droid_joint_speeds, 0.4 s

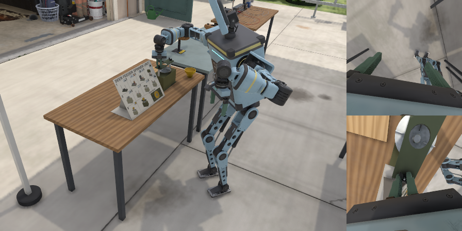R joints 93 82 -77 114 -94 88 138, 395 -443 205, 0 0 -100, -96 28 0, 13. L joints 138 82 -96 107 -79 111 -154, 380 476 381, 0 0 -100, 0 -100 0, 110. Torso joints 464. Base. Camera 1042 1535 1134, -31 -77 -55, -94 34 5

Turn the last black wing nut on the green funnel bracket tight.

[0.00, 0.00, 0.00, 0.00, 0.00, 0.00, 0.01, 0.74, 0.00, 0.00, 0.00, 0.00, 0.00, 0.00, 0.00, 0.00, 0.000, 0.000, 0.000, 0.000]
